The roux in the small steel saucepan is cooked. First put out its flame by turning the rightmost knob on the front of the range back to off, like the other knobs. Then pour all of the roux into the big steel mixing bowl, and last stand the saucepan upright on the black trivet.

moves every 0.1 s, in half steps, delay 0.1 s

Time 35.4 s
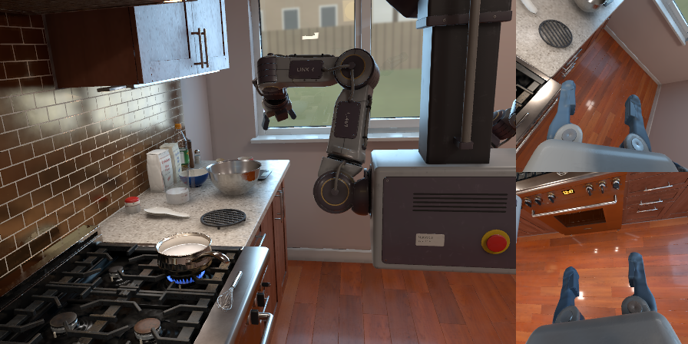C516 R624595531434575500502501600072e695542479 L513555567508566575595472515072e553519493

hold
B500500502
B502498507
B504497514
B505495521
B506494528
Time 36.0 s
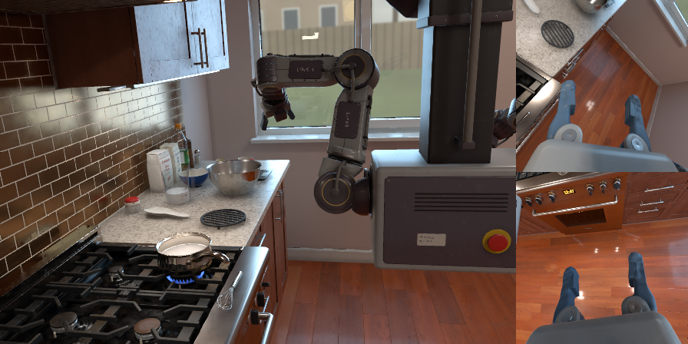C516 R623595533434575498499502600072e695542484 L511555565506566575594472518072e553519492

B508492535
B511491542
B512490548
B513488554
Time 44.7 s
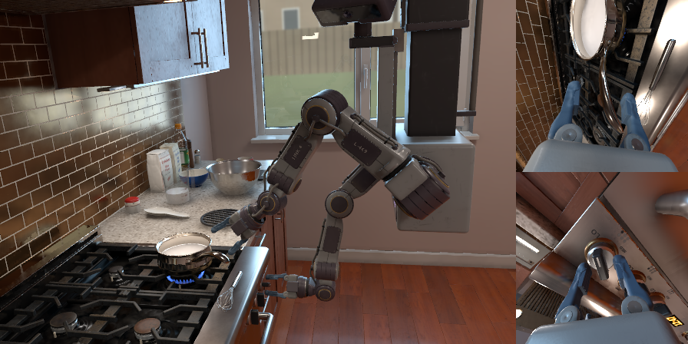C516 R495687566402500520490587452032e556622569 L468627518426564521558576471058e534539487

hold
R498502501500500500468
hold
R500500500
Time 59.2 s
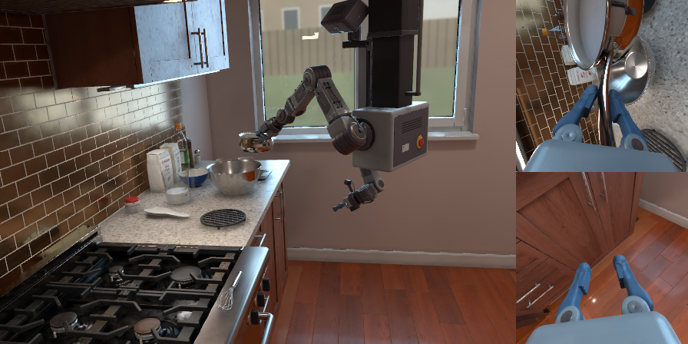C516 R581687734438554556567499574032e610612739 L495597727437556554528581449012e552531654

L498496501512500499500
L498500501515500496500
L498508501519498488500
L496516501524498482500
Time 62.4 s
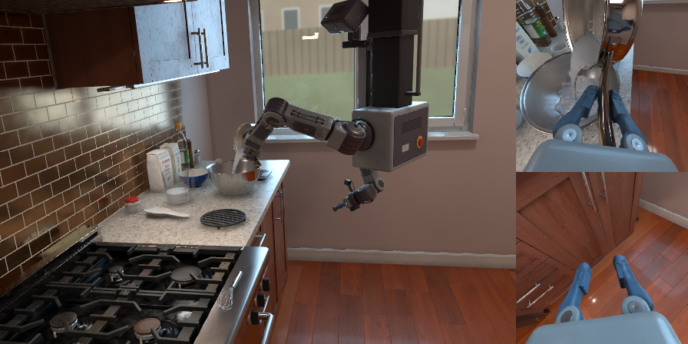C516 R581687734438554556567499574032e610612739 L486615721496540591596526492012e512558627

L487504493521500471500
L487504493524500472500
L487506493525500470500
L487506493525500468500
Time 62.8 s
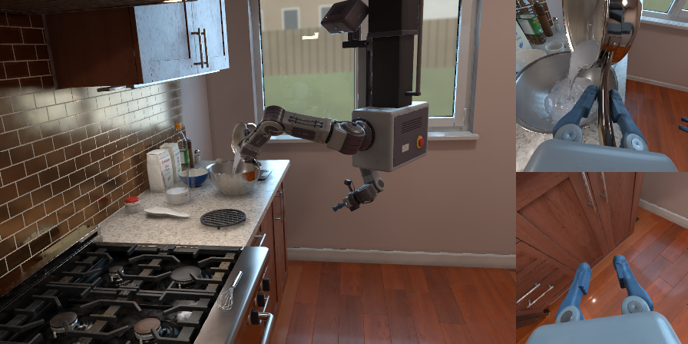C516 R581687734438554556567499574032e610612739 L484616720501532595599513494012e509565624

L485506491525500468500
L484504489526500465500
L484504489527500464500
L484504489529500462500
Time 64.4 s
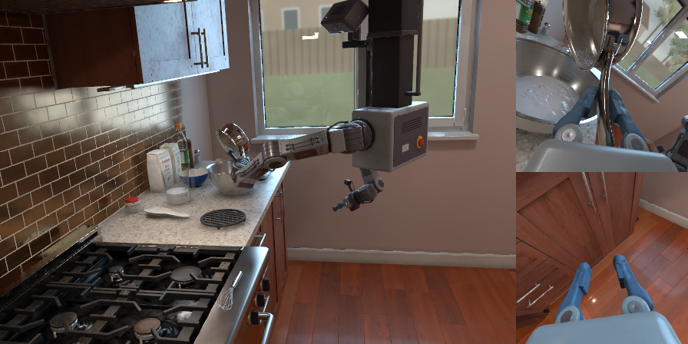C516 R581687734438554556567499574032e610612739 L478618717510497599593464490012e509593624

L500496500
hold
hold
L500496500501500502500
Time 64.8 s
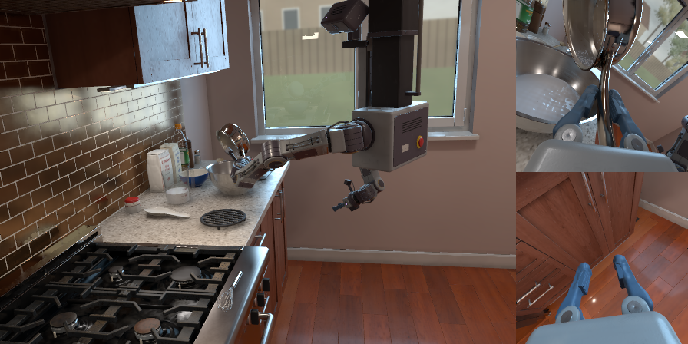C516 R581687734438554556567499574032e610612739 L478618717510497599593464490012e509592624

hold
L499496498501500504500
L495494496499500508500
L490490490495500516500
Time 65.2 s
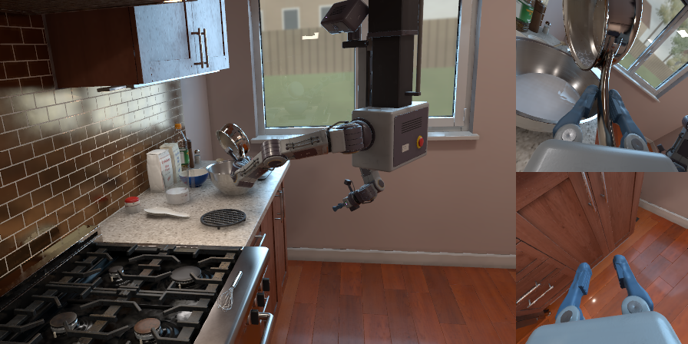C516 R581687734438554556567499574032e610612739 L478618716510499599594466490012e508591623

L485486481488500524500
L480484470483500533500
L475480458479500539500
L472478448478500543500
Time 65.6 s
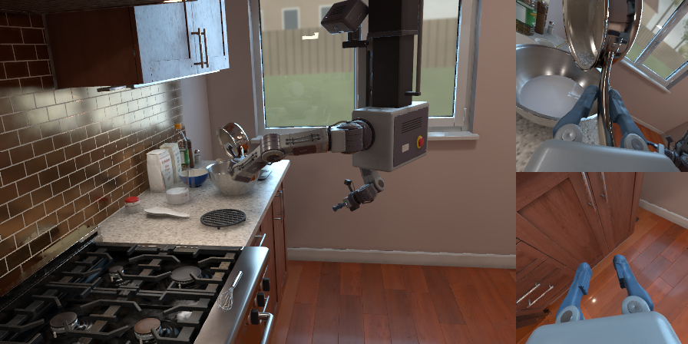C516 R581687734438554556567499575032e610612739 L476617713510510599597479492012e507583620

L472476438476500544500
L470474429477500546500
L470474422477500546500
L472474415477500546500
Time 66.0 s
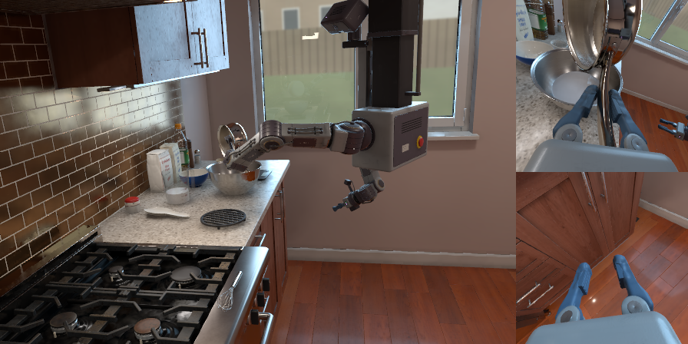C516 R581687734438554556567499575032e610612739 L471613703506527596600502493012e508571613

L471474411476500544500
L473474407476500544500
L474474404477500546500
L477474402477500546500
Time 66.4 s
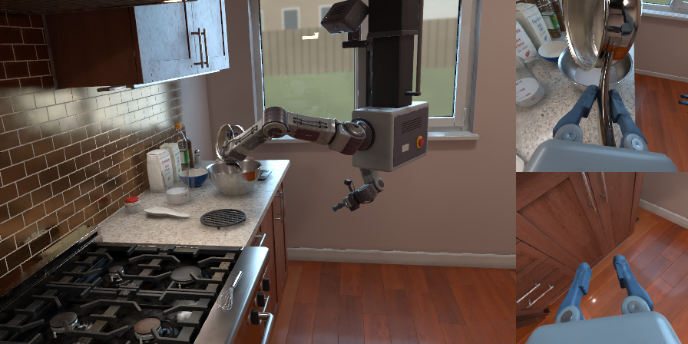C516 R581687734438554556567499575032e610612739 L467610688498542591596525490012e512559605

L478474400477500546500
L478474400477500546500e543432467
L478474400476500544500e544434476
L481476401474500545500e547438479
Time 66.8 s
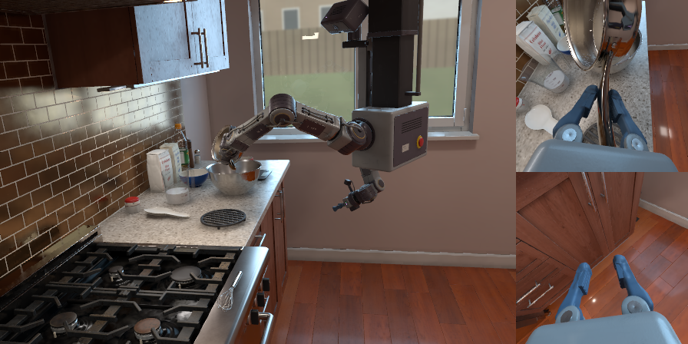C516 R581687734438554556567499574032e610612739 L464606673487553584587546484012e518548599

L482478402476500547500e547444479
L485480403476500547500
L486482407477500546500e544446501
L489484410477498546500e542446521
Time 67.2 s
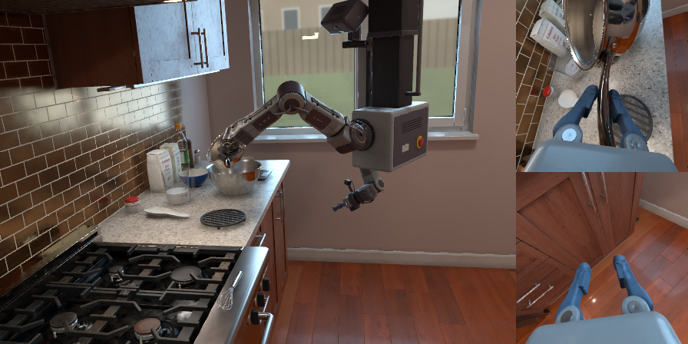C516 R581687734438554556567499574032e610612739 L462603658473560575573563475012e525539597

L491484413476498547500e537448537
L493486416476500547500e532454548
L494488421474500545500e526462553
L498494426474500545500e517472558
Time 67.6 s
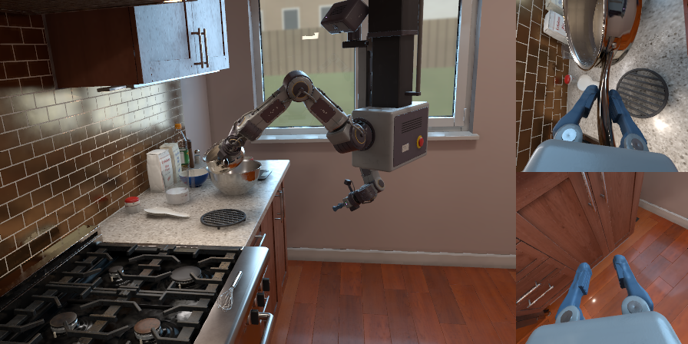C516 R581687734438554556567499574032e610612739 L461602644458562567556575465012e531531604

L499498430476500547500e510482558
L501506433478500543500e501492550
L501514433481502540500e488506537
L497534431485502532500e471524515
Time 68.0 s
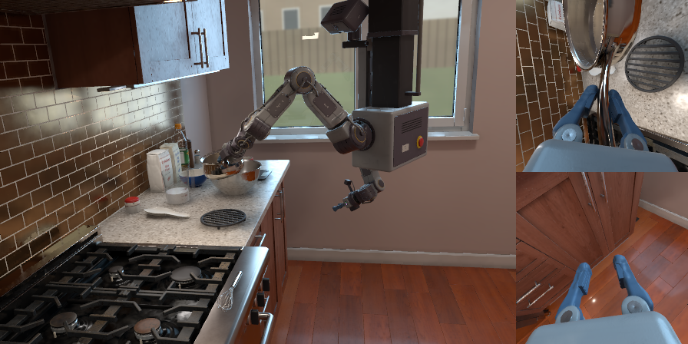C516 R581687734438554556567499574032e610612739 L461602634444559558537581454012e531530612

L495556428488502524500e458540485
L493584429e447558458
L493604435499502508500e442572441
L495614448e444582437
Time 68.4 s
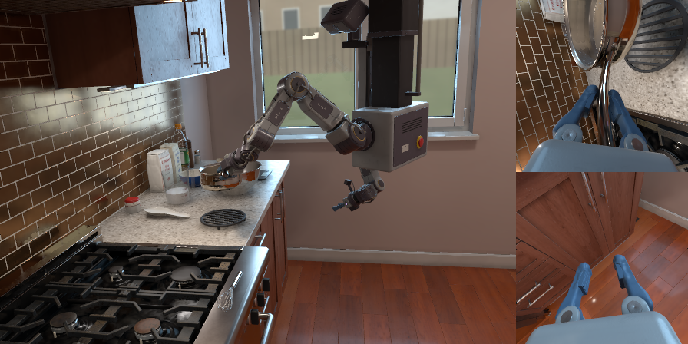C516 R581687734438554556567499574032e610612739 L460616622439557555528581448012e524537609

L496610462e451582444
L498590478e466566456
L499564488e478550469
L499536496e488530481
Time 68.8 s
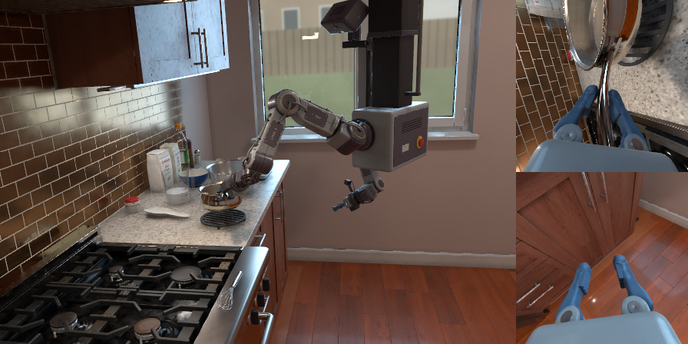C516 R581687734438554556567499574032e610612739 L459630618439556555528581448012e517549602

L499516498e496514488
Le498506494
hold
hold
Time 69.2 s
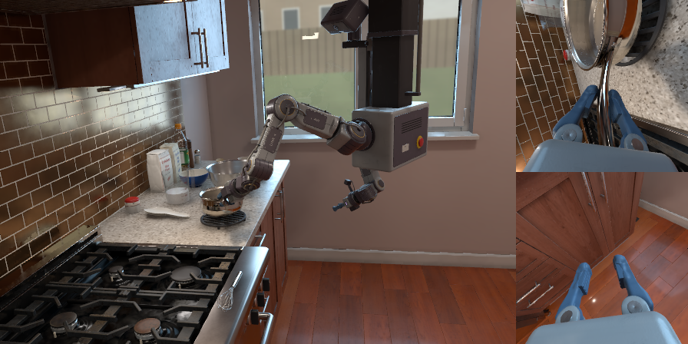C516 R581687734438554556567499574032e610612739 L459631618439557555528581448012e516550601

hold
hold
hold
hold
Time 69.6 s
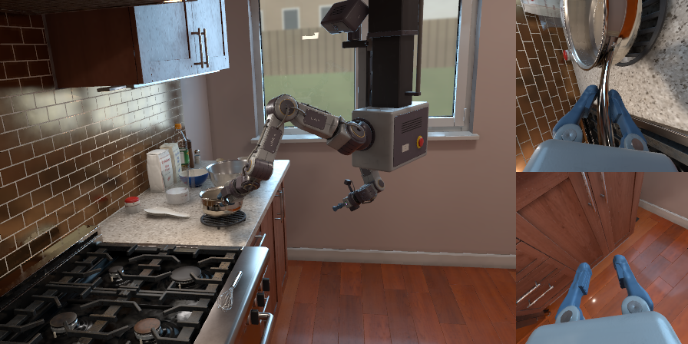C516 R581687734438554556567499574032e610612739 L459631618439557555528581448012e516550601

L498496501
hold
hold
hold
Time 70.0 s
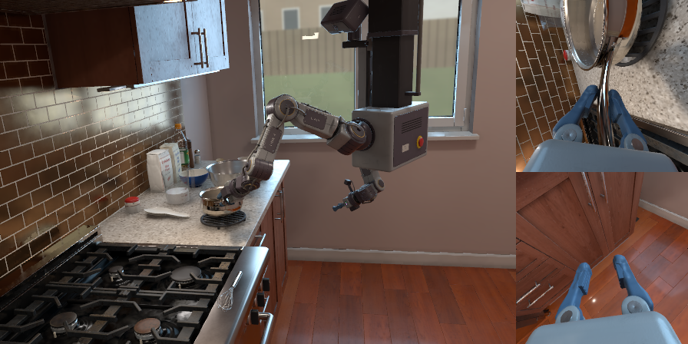C516 R581687734438554556567499574032e610612739 L459631618439556555528581448012e516550601

hold
hold
hold
hold
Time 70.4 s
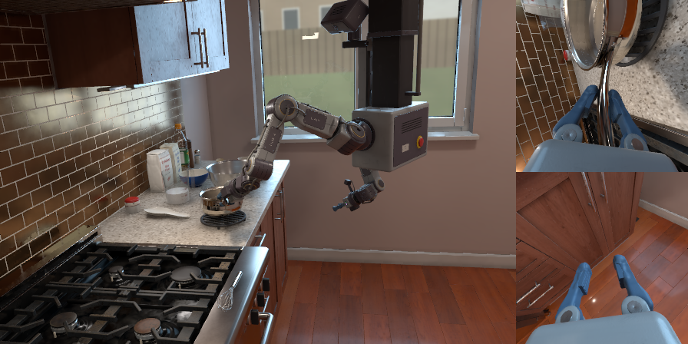C516 R581687734438554556567499574032e610612739 L459631618439556555528581448012e516550601

hold
hold
L499502498
L497508500
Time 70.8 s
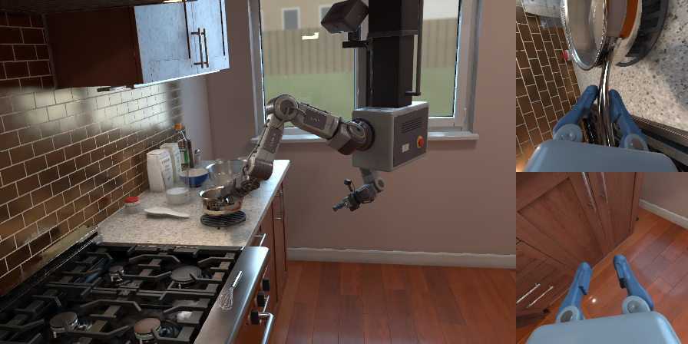C516 R581687734438554556567499574032e610612739 L459631618439556555528581448012e516551601

L496516498
L496522498
L498528497
L499530498
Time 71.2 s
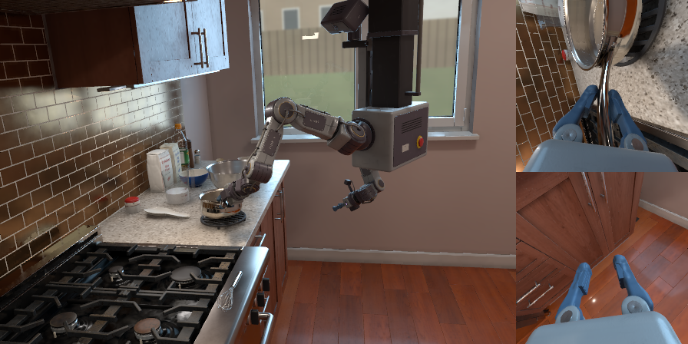C516 R581687734438554556567499574032e610612739 L458635618439556555528581448012e515553600

L499526498
L500520500
L500514500
hold
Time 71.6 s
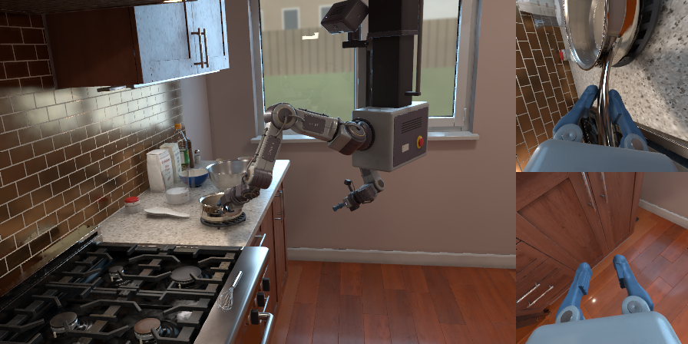C516 R581687734438554556567499574032e610612739 L458638618438555556527582449012e514557598

L500508500
hold
hold
hold
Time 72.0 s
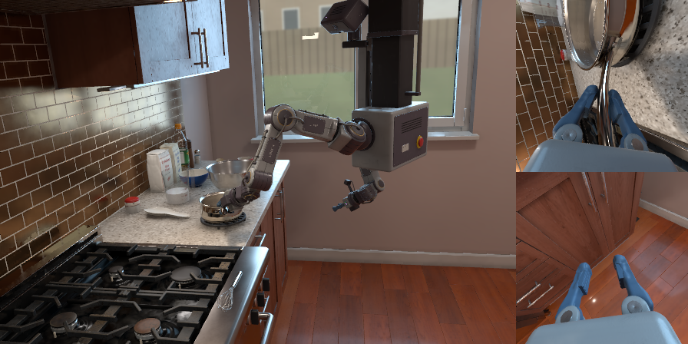C516 R581687734438554556567499574032e610612739 L458639617438554557527582450012e514557597

hold
hold
hold
hold
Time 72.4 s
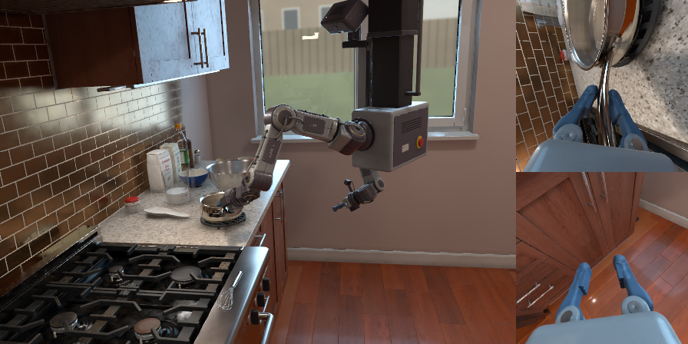C516 R581687734438554556567499574032e610612739 L458639617438554557527582450012e514557597

hold
hold
L500508503495500496531
hold
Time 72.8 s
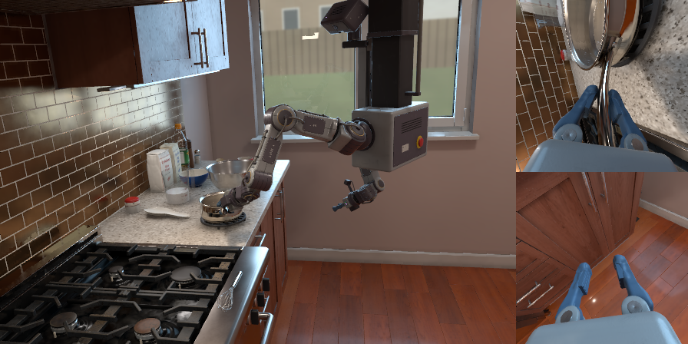C516 R581687734438554556567499574032e610612739 L458639617438555557527582450012e514557597

hold
hold
hold
hold
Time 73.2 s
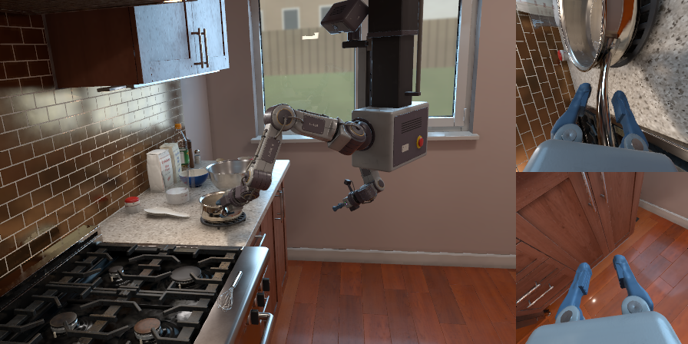C516 R581687734438554556567499574032e610612739 L458639618439557556528581448039e514557598

hold
hold
L502500499
L506496495
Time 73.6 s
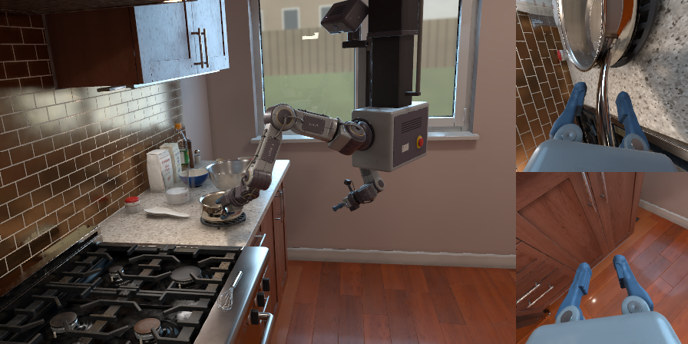C516 R581687734438554556567499574032e610612739 L458640618439557556528581448043e514557598

L513490490500500500504
L522480480
L536470472500500500507
L549458462
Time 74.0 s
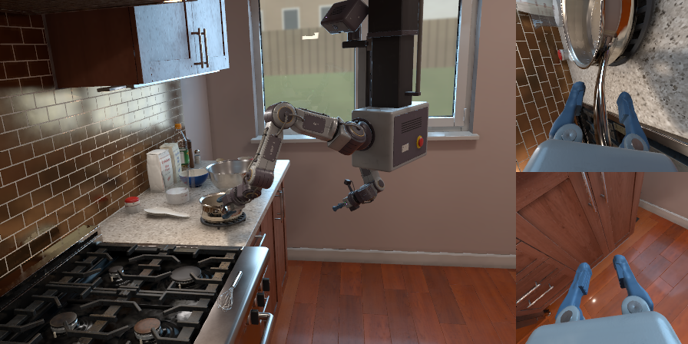C516 R581687734438554556567499574032e610612739 L461637615439557555528581448050e515555598

L558450455501500502504
L566446451e534454476
L570446453501502502504e538454473
L567450458e537456476
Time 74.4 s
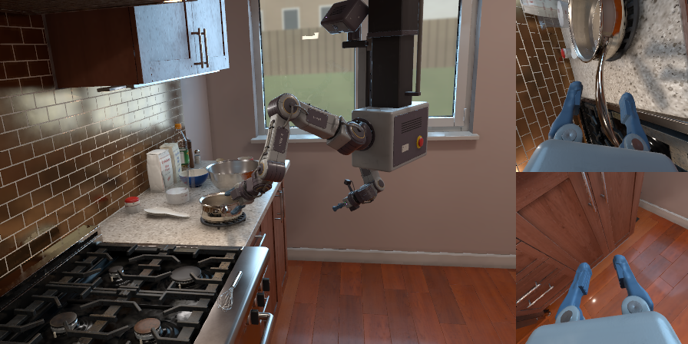C516 R581687734438554556567499575032e610612739 L471629608439557555528581448057e520548596

L560456466e532464480
L546468474e529470482
L532478483502500499500e523478484
L518488491e516488488
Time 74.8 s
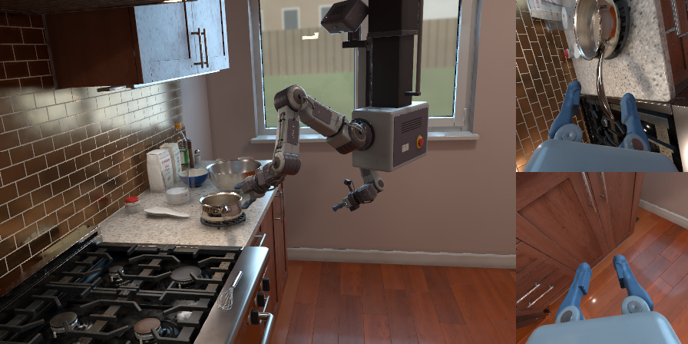C516 R581687734438554556567499574032e610612739 L479623603439557555528581448058e524543593

hold
hold
hold
hold
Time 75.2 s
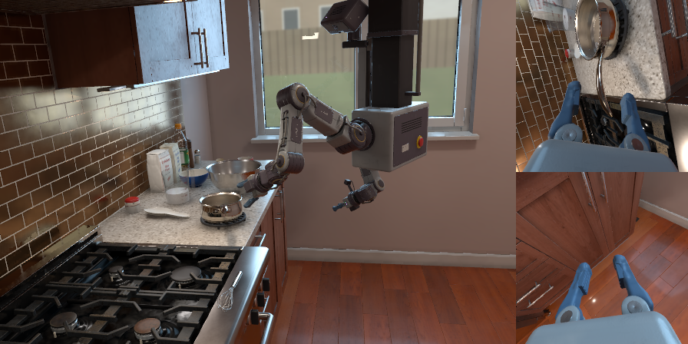C516 R581687734438554556567499574032e610612739 L480623603439557556528581448058e525542593

hold
hold
L502502499
hold
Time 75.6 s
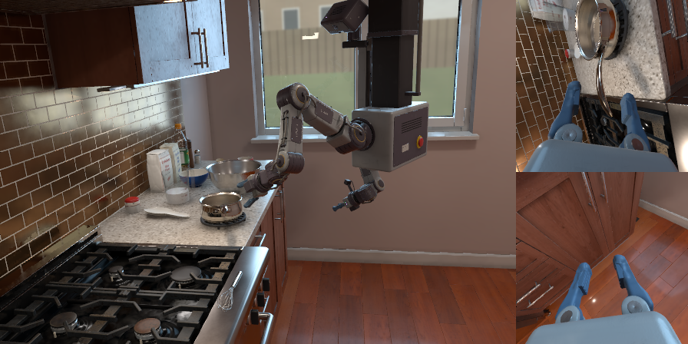C516 R581687734438554556567499574032e610612739 L480623603439557556528581448058e525542592

hold
hold
hold
hold
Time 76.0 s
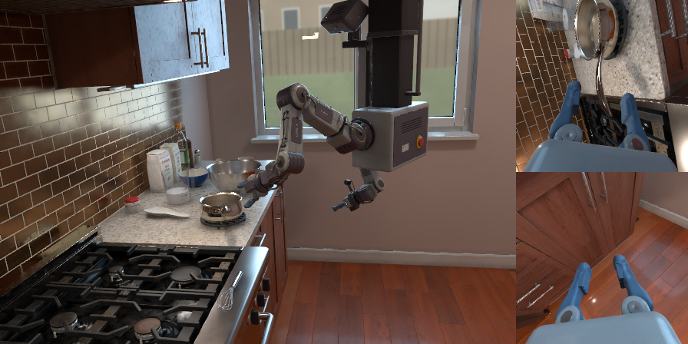C516 R581687734438554556567499574032e610612739 L480623603439557556528581448058e525542592

hold
hold
hold
hold
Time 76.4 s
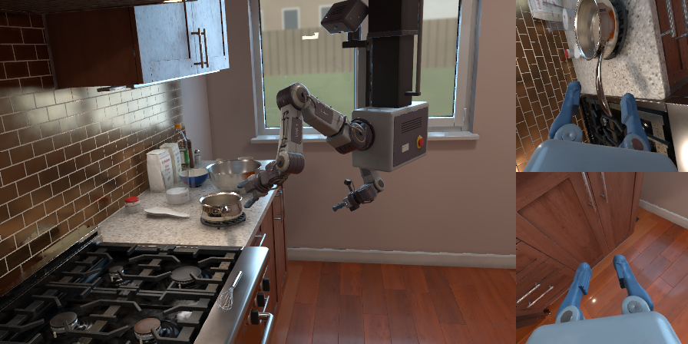C516 R581687734438554556567499574032e610612739 L480623603439557556528581448058e525542592

hold
hold
hold
hold
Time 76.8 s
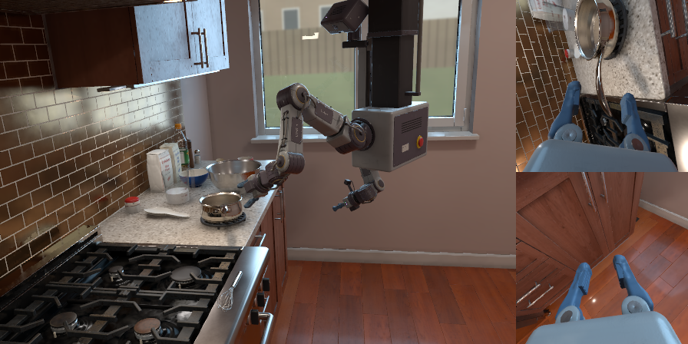C516 R581687734438554556567499574032e610612739 L480623603439557556528581448058e525542592

hold
hold
hold
hold
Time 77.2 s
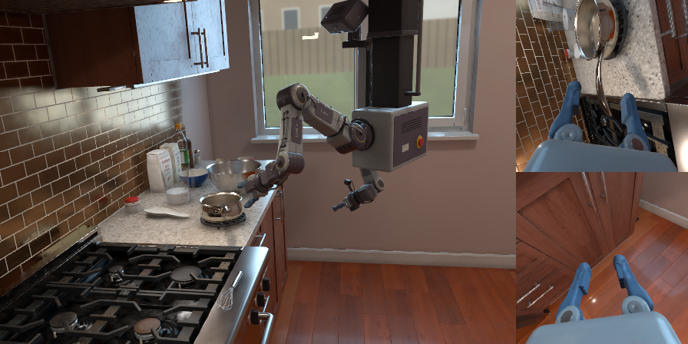C516 R581687734438554556567499574032e610612739 L480623603439557556528581448058e525542592

done
